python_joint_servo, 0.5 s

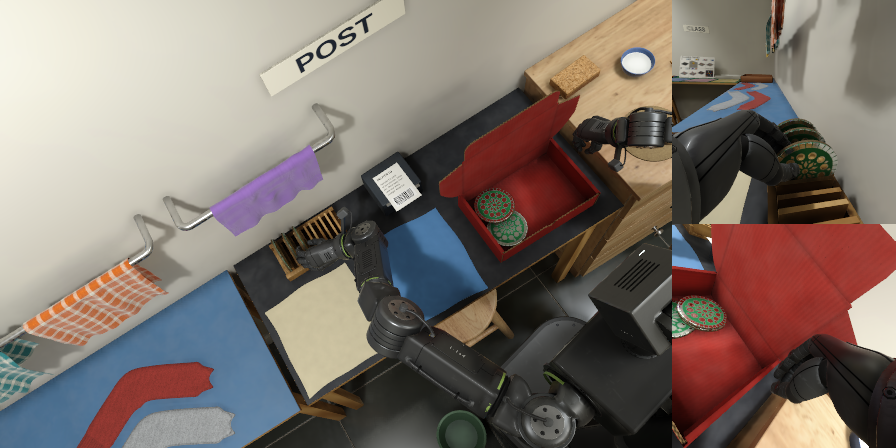R joints 84 100 -86 137 66 -57 40, 395 -345 152, 1 0 -100, 100 9 1, 4, tips 13 31 105, 18 47 105, 3 48 106, -11 48 102, -23 50 92. L joints 95 16 -137 61 -132 69 -7, 731 277 89, 72 12 -68, -3 -98 -19, 18, tips 13 -24 105, 18 -54 105, 3 -55 106, -10 -55 102, -24 -57 92. Torso joints 658. Base. Camera 138 340 1502, 38 -10 -92, -67 -72 -19
right.servo_j([1.458, 1.743, -1.501, 2.392, 1.152, -0.994, 0.691])
right.gripper.move(0.004)
right.move_thumb(0.013, 0.031, 0.105)
right.move_index(0.018, 0.047, 0.105)
right.move_middle(0.003, 0.048, 0.106)
right.move_ring(-0.011, 0.048, 0.102)
right.move_little(-0.023, 0.050, 0.092)
left.servo_j([1.656, 0.279, -2.397, 1.067, -2.309, 1.207, -0.129])
left.gripper.move(0.018)
left.move_thumb(0.013, -0.024, 0.105)
left.move_index(0.018, -0.054, 0.105)
left.move_middle(0.003, -0.055, 0.106)
left.move_ring(-0.010, -0.055, 0.102)
left.move_little(-0.024, -0.057, 0.092)
torso.move(0.658)
base.move(0.000, 0.000, 0.000)

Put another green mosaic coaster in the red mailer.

right.move_index(0.018, 0.047, 0.106)
right.move_ring(-0.011, 0.049, 0.102)
right.move_little(-0.023, 0.051, 0.092)
left.servo_j([1.633, 0.261, -2.394, 1.019, -2.306, 1.191, -0.140])
left.gripper.move(0.019)
left.move_thumb(0.013, -0.024, 0.104)
left.move_little(-0.023, -0.058, 0.092)
